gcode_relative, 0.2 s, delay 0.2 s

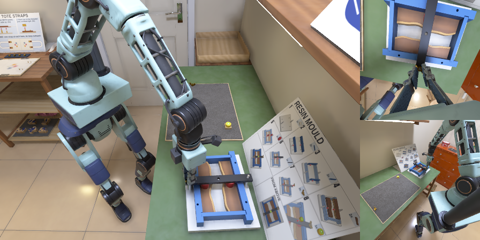R 546 27 110, 0 -1 -100, 93 -37 1, 14. Base. Camera 765 -234 709, -49 52 -70, 76 65 -4

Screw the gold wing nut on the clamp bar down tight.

G91 G1 X0.9 Y-0.2 Z0.1 A0.1 B0.1 C5.4 S51.2
